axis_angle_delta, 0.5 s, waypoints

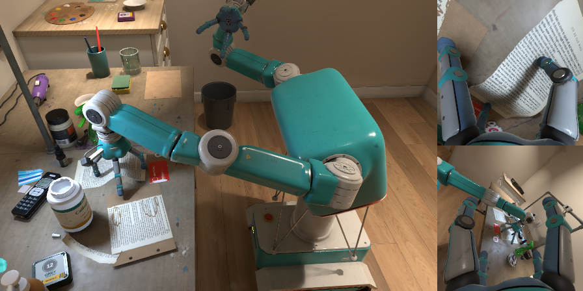R 381 -142 1032, 31 94 -14, 95 -31 3, 126, tips 0 -73 123, 72 0 123, 0 72 123, -72 0 123. L 686 140 761, 0 -3 -100, 98 18 0, 110, tips 0 62 123, 96 0 109, 0 -61 123, -96 0 109. Camera 453 794 1406, -5 -75 -66, -100 6 0

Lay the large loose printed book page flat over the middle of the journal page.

right position: 0.0 0.0 0.0
left position: 0.0 0.0 -0.2; rotation: -0.05 0.98 0.19 0.1; gripper: 7.8; thumb: 0.0 -1.4 0.1; index: -0.9 0.0 0.8; middle: 0.0 2.0 0.1; ring: 0.9 0.0 0.8
